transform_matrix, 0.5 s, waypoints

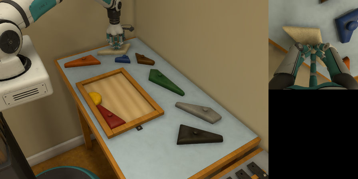R 632 413 41, 0 0 -100, -100 10 0, 14, tips 0 -16 146, 16 -4 146, 8 12 146, -8 12 146, -14 -4 146. Base. Camera 113 -744 763, 37 67 -65, 87 -49 -2
matrix: -0.095 -0.995 -0.003 0.632 -0.995 0.095 -0.003 0.413 0.003 0.003 -1.000 0.041; gripper: 0.014; thumb: 0.000 -0.016 0.146; index: 0.016 -0.004 0.146; middle: 0.008 0.012 0.146; ring: -0.008 0.012 0.146; little: -0.014 -0.004 0.146
base: 0.000 0.000 0.000

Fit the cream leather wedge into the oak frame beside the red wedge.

matrix: -0.153 -0.988 -0.002 0.616 -0.988 0.153 -0.002 0.376 0.002 0.002 -1.000 0.096; thumb: 0.000 0.008 0.131; index: -0.015 0.005 0.122; middle: -0.011 -0.016 0.121; ring: 0.010 -0.014 0.122; little: 0.016 0.005 0.122
